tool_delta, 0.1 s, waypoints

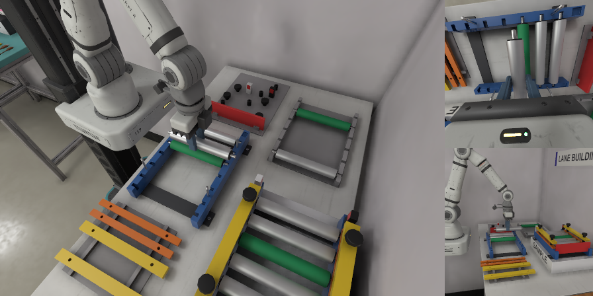R -83 505 436, 0 100 0, 46 0 89, 29. Base. Camera 1501, -2 78 63, 100 3 0

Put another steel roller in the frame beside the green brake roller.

R520485517500501501472 B501500500
